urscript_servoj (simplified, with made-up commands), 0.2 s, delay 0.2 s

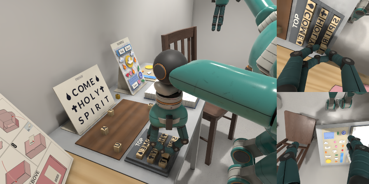R joints 154 90 -77 127 134 -104 -14, 328 -216 1043, 0 0 -100, 0 100 0, 126, tips 0 -75 146, 12 74 147, -12 74 147. L joints 144 135 -111 126 -84 92 -137, 326 475 840, 1 -1 -100, -92 -40 -1, 0, tips 0 13 146, 12 -16 147, -12 9 131. Torso joints 330. Base. Camera 195 842 1223, 43 -77 -47, -88 -47 -4
right: servoj([2.6906, 1.5765, -1.3409, 2.2141, 2.3303, -1.8149, -0.2530])
right: rq_move(0)
right: set_thumb([0.000, -0.075, 0.146])
right: set_index([0.012, 0.074, 0.147])
right: set_middle([-0.012, 0.074, 0.147])
left: servoj([2.5210, 2.3552, -1.9416, 2.1973, -1.4708, 1.5976, -2.3886])
left: rq_move(255)
left: set_thumb([0.000, 0.013, 0.146])
left: set_index([0.012, -0.016, 0.147])
left: set_middle([-0.012, 0.009, 0.131])
set_torso([0.330])
set_base([0.000, 0.000, 0.0000])

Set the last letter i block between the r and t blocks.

left: servoj([2.4956, 2.3692, -1.9828, 2.2043, -1.5013, 1.5246, -2.3602])
left: set_thumb([0.000, 0.006, 0.143])
left: set_index([0.012, -0.011, 0.146])
left: set_middle([-0.012, 0.011, 0.130])
set_base([0.000, 0.000, 0.0001])
